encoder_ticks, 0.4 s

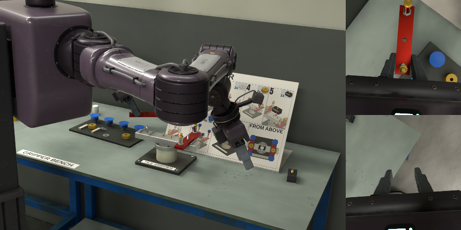R joints 90 96 -90 133 -79 -23 -26, 389 -404 183, 37 -21 -91, -49 -87 0, 44. L joints 72 67 -91 95 -44 -4 -102, 559 294 68, 40 -27 -88, -58 -82 -1, 29. Torso joints 766. Base. Camera -486 -1145 714, 61 71 -35, 77 -64 3
3070,3141,1026,3564,1146,1786,1753,44,2862,2810,1015,3131,1548,2002,893,29,766,0,0,2048

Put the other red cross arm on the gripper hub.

3070,3141,1026,3563,1146,1786,1753,44,2843,2815,1042,3374,1482,1748,1234,0,766,0,0,2048
